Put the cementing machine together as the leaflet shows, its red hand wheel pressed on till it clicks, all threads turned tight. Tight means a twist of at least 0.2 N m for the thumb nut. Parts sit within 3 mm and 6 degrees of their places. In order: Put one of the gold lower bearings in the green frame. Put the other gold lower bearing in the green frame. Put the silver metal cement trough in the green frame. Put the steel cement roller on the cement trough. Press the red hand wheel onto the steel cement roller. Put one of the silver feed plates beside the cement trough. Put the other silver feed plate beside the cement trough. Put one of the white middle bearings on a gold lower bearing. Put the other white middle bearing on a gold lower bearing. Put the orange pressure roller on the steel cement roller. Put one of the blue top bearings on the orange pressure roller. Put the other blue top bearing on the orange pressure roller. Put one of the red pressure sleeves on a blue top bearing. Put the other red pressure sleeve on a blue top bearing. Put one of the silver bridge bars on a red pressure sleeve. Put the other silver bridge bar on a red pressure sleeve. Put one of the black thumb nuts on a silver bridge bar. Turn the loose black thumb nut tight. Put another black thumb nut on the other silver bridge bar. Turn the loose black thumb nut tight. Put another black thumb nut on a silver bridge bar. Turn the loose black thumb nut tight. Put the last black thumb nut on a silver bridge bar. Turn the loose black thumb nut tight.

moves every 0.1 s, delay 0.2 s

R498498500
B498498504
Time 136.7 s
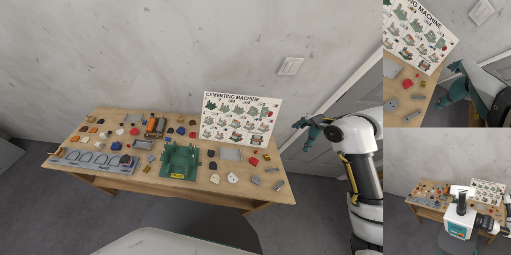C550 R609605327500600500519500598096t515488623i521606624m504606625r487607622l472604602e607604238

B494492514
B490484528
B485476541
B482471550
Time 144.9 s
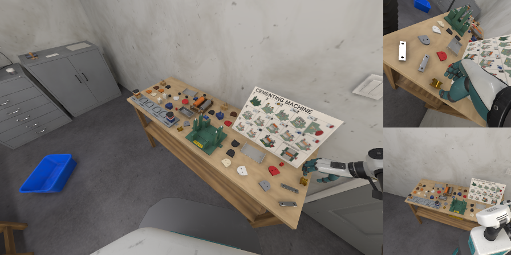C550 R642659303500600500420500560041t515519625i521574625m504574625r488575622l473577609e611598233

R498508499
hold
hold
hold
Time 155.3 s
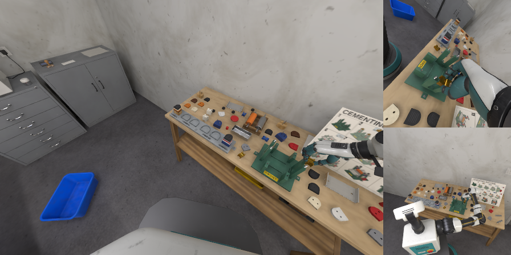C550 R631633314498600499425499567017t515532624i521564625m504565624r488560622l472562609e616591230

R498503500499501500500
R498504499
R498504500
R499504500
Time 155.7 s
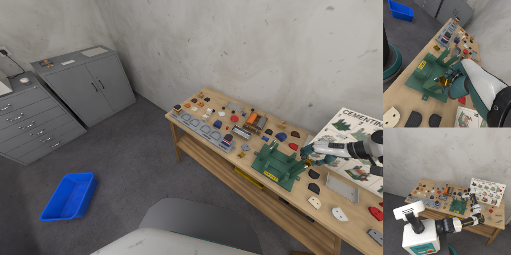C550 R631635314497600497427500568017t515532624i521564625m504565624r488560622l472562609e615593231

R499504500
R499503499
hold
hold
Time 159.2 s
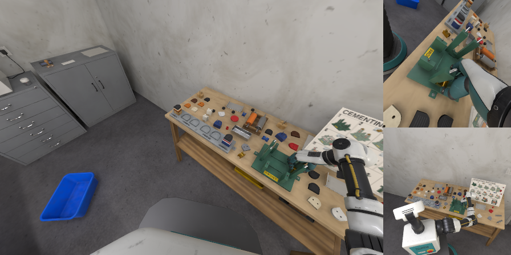C550 R631657315507599489427513567026t515527625i521566625m504568624r488564622l474562608e605605239

Rl498505501
R499495500501500502500l497505500
R500489499504500505500
R501480498506500507500
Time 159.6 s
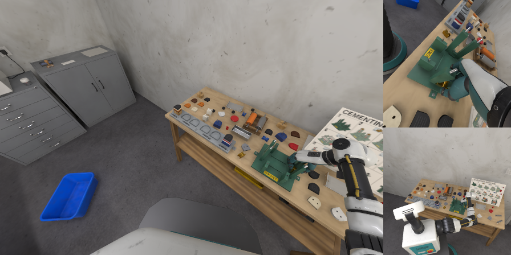C550 R630656315506599489427512567027t515525625i521567625m504567624r488565622l474566609e605605239

R501472497507500507500t500498500i500501500r500504500l499504500
R500463497505501505500m500501501r500505500
R500455498502501503500t500499500i500502500m500502501
R499449500
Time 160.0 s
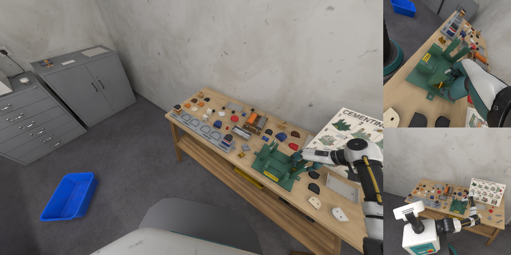C550 R630647314498600497426500568028t515524625i521568625m504567624r488568622l472571609e611599233

R499446500
R494447502502500498500
R487452505505501495500
R485466505505502495500
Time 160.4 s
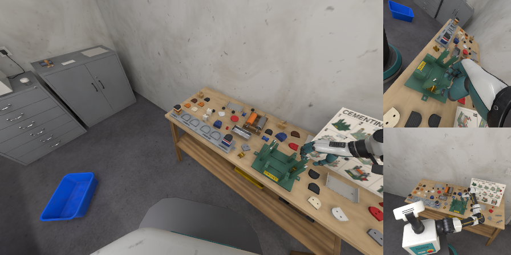C550 R630628315498600498427500568030t515524625i521569625m504569625r488570622l472572609e617589230

R490482502
hold
hold
hold
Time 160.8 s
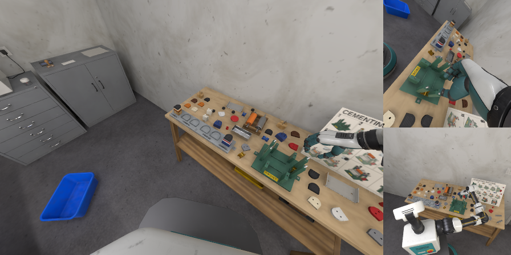C550 R627619316502600502428500569030t515524625i521569625m504569625r488570622l472572609e620583227

hold
B500501499
B502506497
R498498500 B507516492
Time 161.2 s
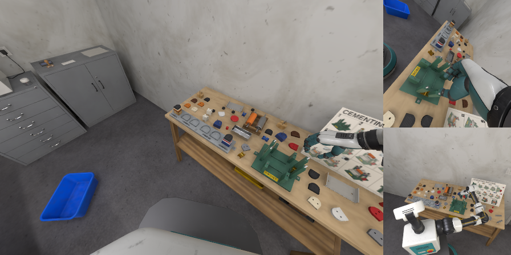C550 R627620316502600502428500569030t515524625i521569625m504569625r488570622l472572609e620583226

B512528485
R495498503500500499500 B516538479
B519546475
B522554472
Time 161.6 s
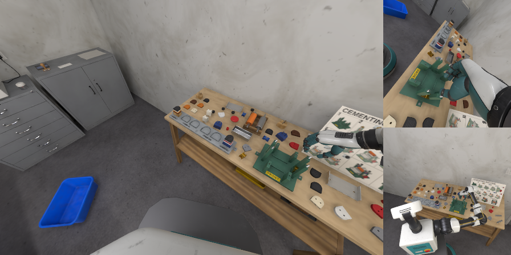C550 R625619317502600503428500569030t515524625i521569625m504569625r488570622l472572609e618583227

R500499501 B524558469
B526561467
B527562466
B526560467
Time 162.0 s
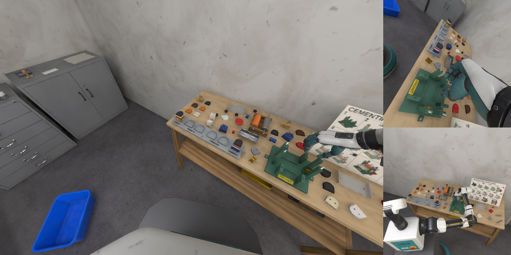C550 R627619317502600503428500569030t515524625i521569625m504569625r488570622l472572609e620583227

B524557469
B521551473
B519546476
B515536481
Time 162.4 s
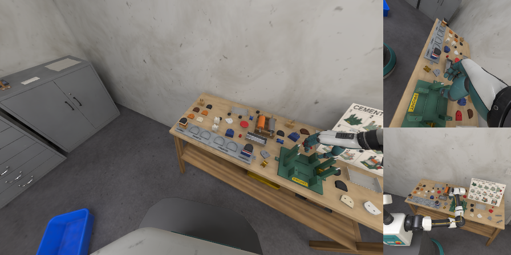C550 R628619316502600502428500569030t515524625i521569625m504569625r488570622l472572609e621583226

B510525486
B505514492
hold
hold
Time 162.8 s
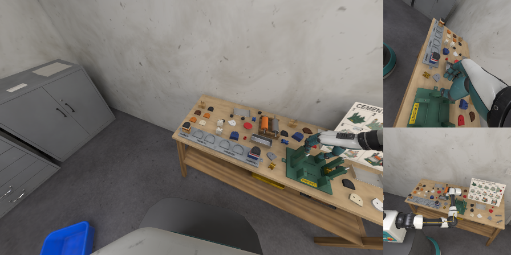C550 R628619316502600502428500569030t515524625i521569625m504569625r488570622l472572609e622583225

hold
hold
hold
hold
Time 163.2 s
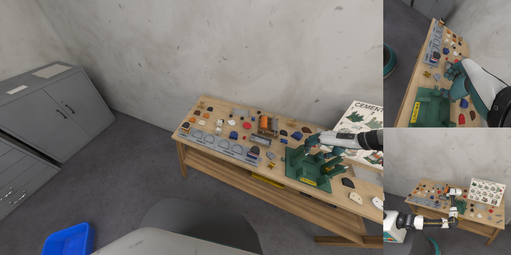C550 R627620316502600502428500569030t515524625i521569625m504569625r488570622l472572609e619583227

hold
hold
R491516503503501497500t500496500i500505500m500505500r500505500l500505501
R482533507507502493500t500495500m500506500
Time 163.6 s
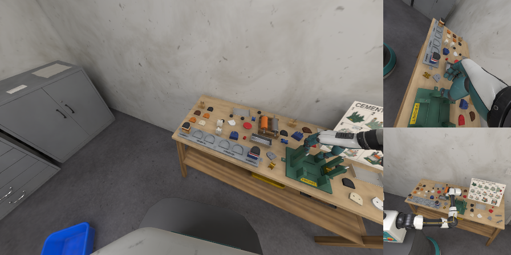C550 R627620316502600502428500569030t515524625i521569625m504569625r488570622l472572609e620583226

R475545509509502491500
R475543510509503491500
R476541510509503491500
R478538509508502492500
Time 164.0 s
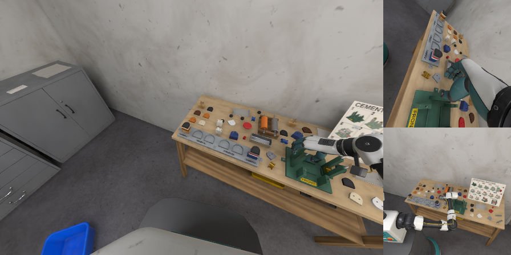C550 R620634320512599512430500571040t515519624i521574625m504575625r488575622l472576610e616592222

R482533507507502493500
R486526506506502494500
R489519505505501495500
R491514503
